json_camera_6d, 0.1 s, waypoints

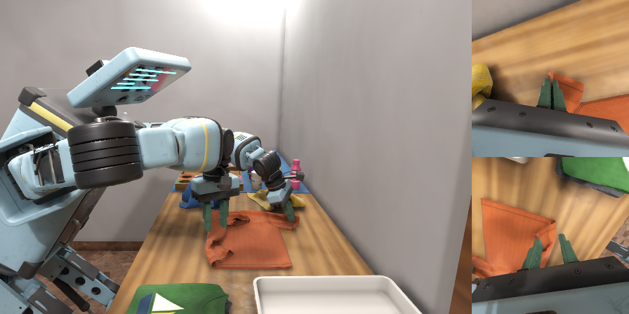R -51 168 793, -2 98 22, -85 10 -52, 34. L 190 206 1075, 43 88 22, -42 40 -81, 2. Base. Camera 455, 2 -98 -22
{"right": {"position": [-0.051, 0.168, 0.793], "rotation": [0.526, 0.196, -0.828, -0.850, 0.103, -0.516], "gripper": 0.034}, "left": {"position": [0.190, 0.206, 1.075], "rotation": [0.801, -0.256, -0.542, -0.420, 0.404, -0.813], "gripper": 0.002}, "base": [0.000, 0.000, 0.000]}

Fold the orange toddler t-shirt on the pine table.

{"right": {"position": [-0.046, 0.171, 0.804], "rotation": [0.528, 0.187, -0.828, -0.849, 0.109, -0.517], "gripper": 0.034}, "left": {"position": [0.190, 0.206, 1.075], "rotation": [0.800, -0.248, -0.547, -0.429, 0.401, -0.809], "gripper": 0.000}, "base": [0.000, 0.000, 0.000]}
